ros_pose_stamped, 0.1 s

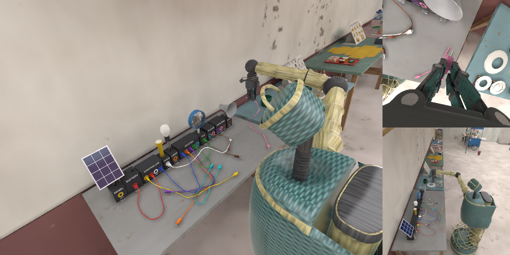R 687 -659 286, 6 -8 -100, 7 -99 8, 12. Base. Camera -154 532 976, 68 -51 -52, -66 -74 -14
pose: {position: {x: 0.6875, y: -0.6590, z: 0.2862}, orientation: {x: 0.998, y: 0.036, z: 0.027, w: 0.041}}
gripper: {position: 0.0117}
base: {forward: 0.0000, left: 0.0000, turn_left: 0.000}

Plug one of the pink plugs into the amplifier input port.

pose: {position: {x: 0.6968, y: -0.6107, z: 0.2402}, orientation: {x: 0.989, y: 0.146, z: 0.009, w: 0.038}}
gripper: {position: 0.0000}
base: {forward: 0.0001, left: 0.0000, turn_left: 0.000}
